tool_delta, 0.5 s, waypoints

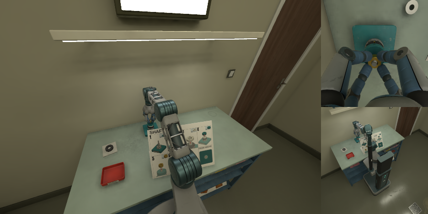R -87 601 695, 0 100 0, -45 0 -89, 22, tips 0 -19 157, 20 0 158, 0 22 157, -21 0 158. Base. Camera 727, 0 56 83, 100 0 0

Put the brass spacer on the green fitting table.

R464540470500500500485t500509496i487500494m500490495r514500494 B500500501
